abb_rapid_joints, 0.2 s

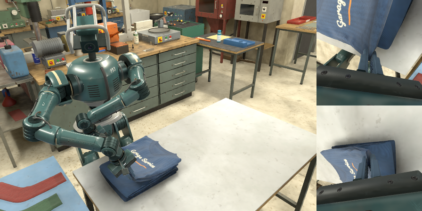R joints 86 35 -102 84 -78 60 43, 519 -111 932, 1 35 -94, 2 -94 -35, 8. L joints 90 -23 -108 84 -83 91 107, 266 -118 932, 1 34 -94, 2 -94 -34, 7. Torso joints 451. Base. Camera 1263 -490 1724, -71 52 -48, 61 79 -4
T_ROB_R: MoveAbsJ [85.8,35.4,-101.6,84.5,-77.7,60.3,43.3], vmax, fine, tool0;
T_ROB_R: g_MoveTo 8.0;
T_ROB_L: MoveAbsJ [90.4,-23.4,-108.4,83.9,-82.6,91.2,107.4], vmax, fine, tool0;
T_ROB_L: g_MoveTo 7.2;
Set_torso [450.6];
Set_base [0.0,0.0,0.0];

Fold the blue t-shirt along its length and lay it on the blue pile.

T_ROB_R: MoveAbsJ [86.1,35.2,-102.3,84.4,-77.3,59.7,43.1], vmax, fine, tool0;
T_ROB_R: g_MoveTo 7.0;
T_ROB_L: MoveAbsJ [90.3,-23.5,-108.6,84.0,-82.6,90.9,107.4], vmax, fine, tool0;
T_ROB_L: g_MoveTo 6.3;
Set_torso [451.9];
Set_base [0.0,-0.1,0.0];
